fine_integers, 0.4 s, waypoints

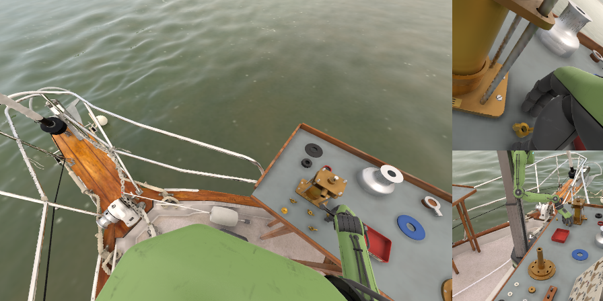R 409 -391 17, 0 0 -100, 78 -63 0, 45, tips 15 18 124, 24 78 125, 6 78 125, -10 40 65. Base. Camera 116 24 772, 52 19 -83, 34 -94 0
40853,-39124,1657,28344,13545,-30,4495,1520,1769,12437,2362,7756,12510,610,7772,12528,-973,4038,6522,0,0,0

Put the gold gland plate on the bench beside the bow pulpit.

42248,-37533,16158,28061,12239,-716,4924,1528,1420,12463,2361,7833,12510,608,7887,12544,-974,4051,6612,11,0,2
